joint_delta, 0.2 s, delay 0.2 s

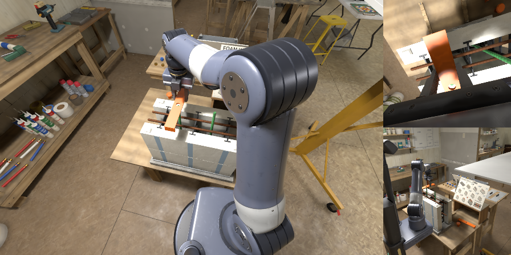R joints -39 34 67 0 79 40, 450 318 452, 1 0 -100, -1 -100 0, 39. Torso joints 574. Base. Head 13 56. Camera 10 171 908, 55 12 -83, 22 -97 0

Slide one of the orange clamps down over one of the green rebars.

R500505510500486500490 B500500500
